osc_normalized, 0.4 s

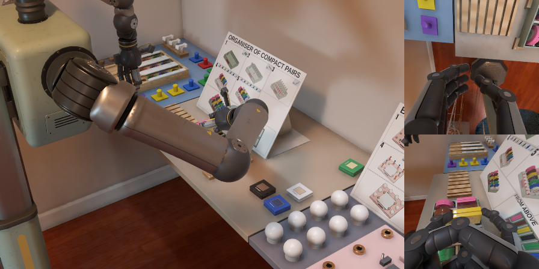R 575 37 103, 11 85 -52, 99 -9 6, 51, tips 0 -43 141, 23 -44 48, 0 25 149, -23 -45 45. L 405 292 167, 0 0 -100, 1 -100 0, 10, tips 0 15 145, 23 -13 147, 0 -13 147, -23 -13 146. Base. Camera -232 -1212 1020, 43 72 -55, 85 -53 -3

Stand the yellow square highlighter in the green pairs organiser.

[0.001, 0.011, -0.013, -0.015, 0.002, 0.000, 0.43, 0.000, 0.000, 0.000, 0.000, 0.000, 0.000, 0.000, 0.000, 0.000, 0.000, 0.000, 0.000, 0.000, 0.000, 0.000, 0.000, 0.000, 0.000, 0.85, 0.000, 0.000, 0.000, 0.000, 0.000, 0.000, 0.000, 0.000, 0.000, 0.000, 0.000, 0.000, 0.000, 0.000, 0.000]
